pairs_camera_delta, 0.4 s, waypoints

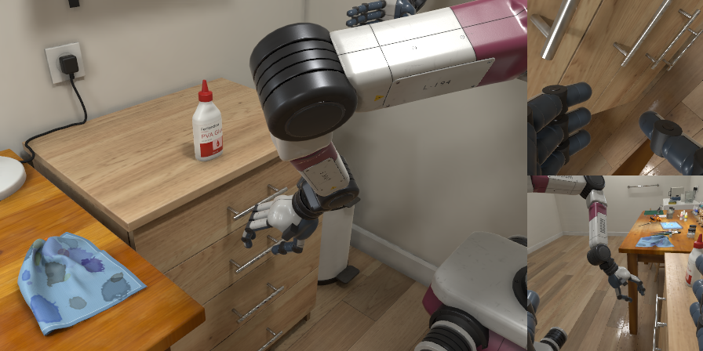R 270 -339 1081, -48 53 -70, -88 -26 40, 126, tips 0 -75 145, 23 74 147, 0 74 147, -23 74 147. L 4 133 962, -48 52 70, 83 54 17, 40, tips 0 29 145, 23 -28 147, 0 -28 147, -23 -28 147. Camera 800, 0 -86 -52

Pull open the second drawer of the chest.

R: rotation rx=+0.0 ry=+0.0 rz=+0.0 | L: position x=+17 y=+49 z=+83 rotation rx=-3.9 ry=+9.9 rz=+18.6 grip=+1 thumb thumb_x=+0 thumb_y=+0 thumb_z=+0 index index_x=+0 index_y=+0 index_z=+0 middle middle_x=+0 middle_y=+0 middle_z=+0 ring ring_x=+0 ring_y=+0 ring_z=+0
